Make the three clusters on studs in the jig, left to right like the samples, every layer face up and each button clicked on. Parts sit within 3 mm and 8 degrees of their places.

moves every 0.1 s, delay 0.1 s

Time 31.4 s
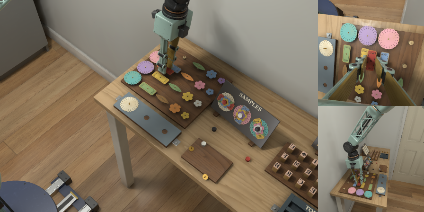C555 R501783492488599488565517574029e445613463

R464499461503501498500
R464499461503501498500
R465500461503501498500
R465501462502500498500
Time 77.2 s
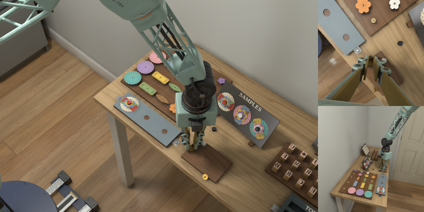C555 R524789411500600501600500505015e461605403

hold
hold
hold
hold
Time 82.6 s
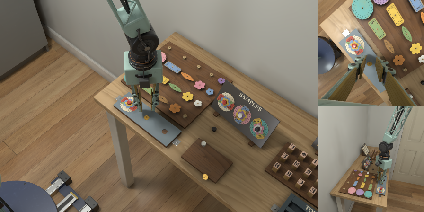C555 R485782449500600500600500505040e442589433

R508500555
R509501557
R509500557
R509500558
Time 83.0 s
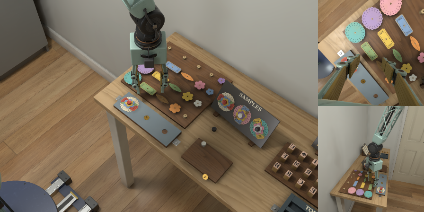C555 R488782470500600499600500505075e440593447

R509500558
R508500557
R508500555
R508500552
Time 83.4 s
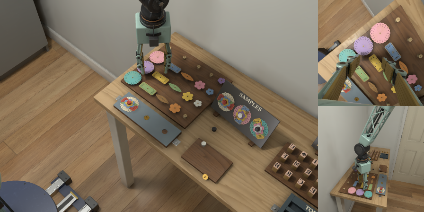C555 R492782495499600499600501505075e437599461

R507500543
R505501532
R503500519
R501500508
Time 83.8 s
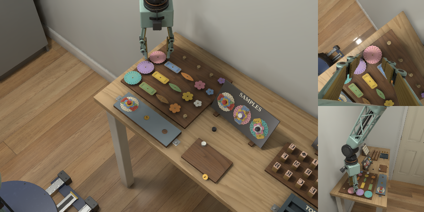C555 R494782513500600499600500505075e435606470

R501500502
hold
R500500500
hold
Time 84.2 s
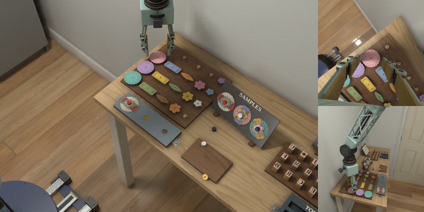C555 R495782515500600500600500505075e435606471

hold
R500502500
R500505500
R500509500
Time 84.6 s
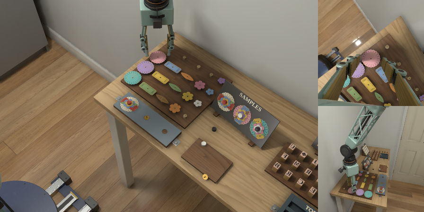C555 R495783515500600500600500505075e435606471

R500511500
R500511500
R500509500
R500506500
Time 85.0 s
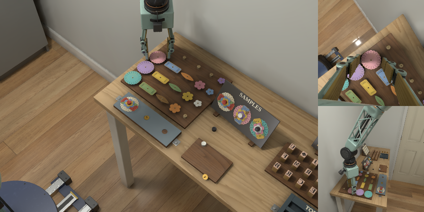C555 R495787515500600500600500505075e436609472

R500504500
R500502500
hold
R500500500500500500491
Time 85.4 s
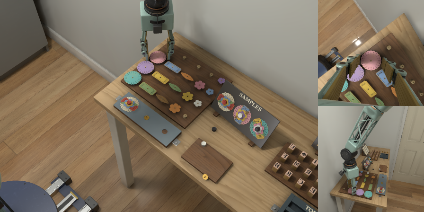C555 R495789515500600500600500505075e437610472

hold
hold
hold
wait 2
R500496500500500500496
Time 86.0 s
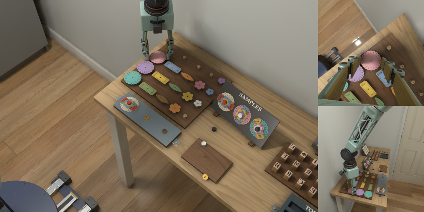C555 R495789515500600500600500505068e437610472

R500492500
R500486499
R499485497
R498488489
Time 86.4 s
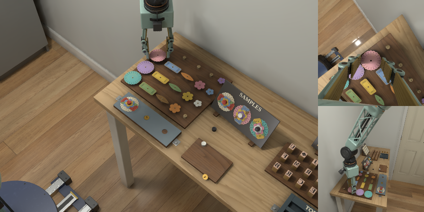C555 R495785515501600501600499505068e436608471

R497495479
R496499466500498501500
R494499456
R493499451499498501500
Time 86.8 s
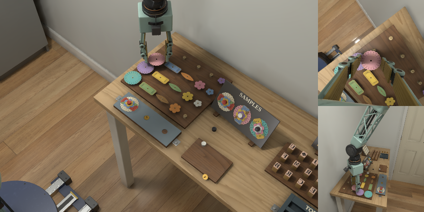C555 R493782505500600501600500507068e436603466

R493500449499497500500
R493500450
R493500449498498501500
R493500450498497501500
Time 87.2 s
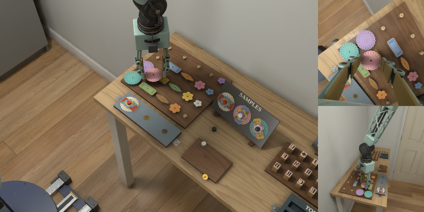C555 R490782483501600502600499509068e438596455

R493500450498497501500
R493500450499498501500
R493502449499498501500
R493503451498497501500
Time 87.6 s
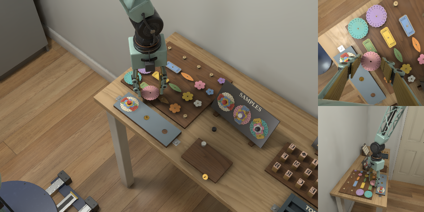C555 R487783462500600502599499513068e441591442

R494505455
R494507463498498500500
R496507472
R497505483
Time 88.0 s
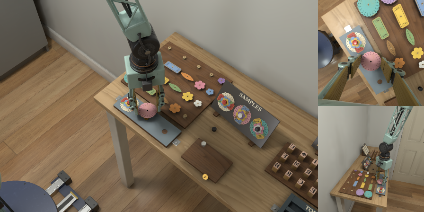C555 R484785445500600501599500517068e444590431

R499503492
hold
hold
hold
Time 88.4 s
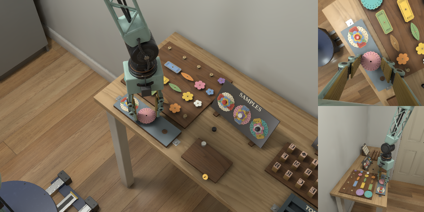C555 R484786441500600500599500517068e445590428

R500501500
R500503501
R500506502
R500508502
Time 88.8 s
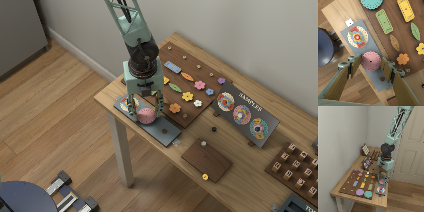C555 R484787442500600500599500517068e446591429

R500507501
R500505501
hold
R500501500
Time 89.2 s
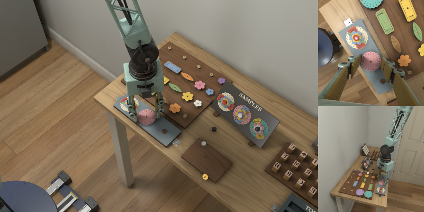C555 R484789442500600500599500517068e447593430

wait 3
R500500500500500500510
R500500500500500500505
hold
hold
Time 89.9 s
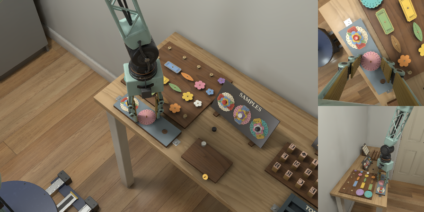C555 R484789442500600500599500517070e447593430

hold
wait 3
R500496500
R500491500
R500485501
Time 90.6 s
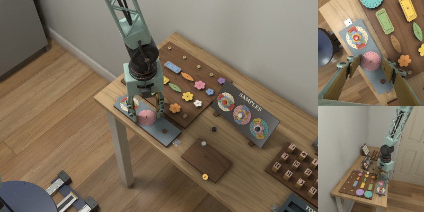C555 R484789442500600500599500517073e447593430

R501484503500499500465
R505488510500497501500
R509494520500494501500
R514499532500490500500
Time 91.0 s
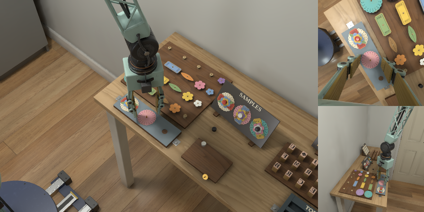C555 R485783444500600500598500519066e443589429

R517500541500487500500
R520500546500485500500
R521500547500485500500
R520500547501485499500
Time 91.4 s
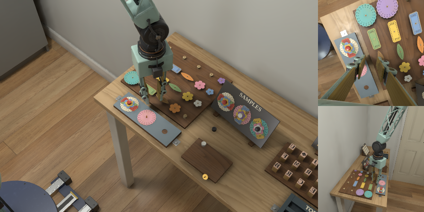C555 R492783460499600499593501536038e443593439

R521501547502485499500
R521500547502485499500
R520500547501485499500
R520500546501486499500
